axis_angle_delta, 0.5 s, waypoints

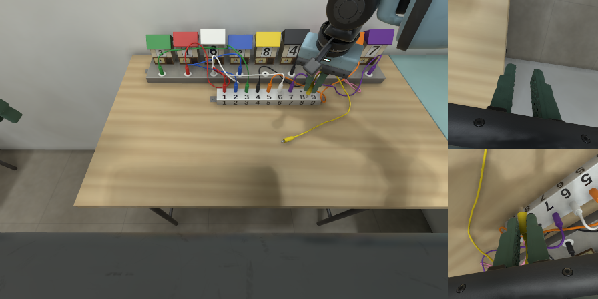R 595 -225 103, 14 -8 -99, 46 89 -1, 10. L 432 393 185, 8 0 -100, 8 100 0, 20. Base. Head 0 60. Camera 212 0 445, 50 0 -87, 0 -100 0

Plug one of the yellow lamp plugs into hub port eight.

right position: 2.3 -0.8 0.6; rotation: -0.26 -0.70 0.66 20.8; gripper: 0.0
left position: 0.0 0.0 0.0
base: 0.0 0.0 0.0
head: -0.2 -0.1
